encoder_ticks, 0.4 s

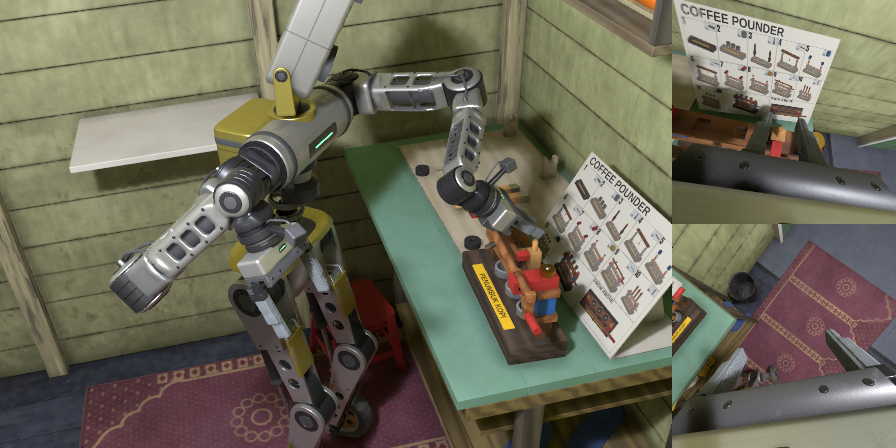R joints 153 98 -110 112 -88 109 -165, 336 -471 421, 42 0 -91, 0 -100 0, 110. L joints 100 7 -107 87 -126 99 117, 559 69 285, 64 47 -60, 60 -80 0, 33. Torso joints 464. Base. Camera 837 -1175 1162, -43 71 -57, 88 47 -7
3794,3169,799,3320,1043,3290,166,110,3186,2125,826,3037,609,3169,3378,33,464,0,0,2048

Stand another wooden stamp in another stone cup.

3793,3166,798,3321,1044,3289,168,110,3186,2126,826,3039,609,3169,3379,33,464,0,0,2063
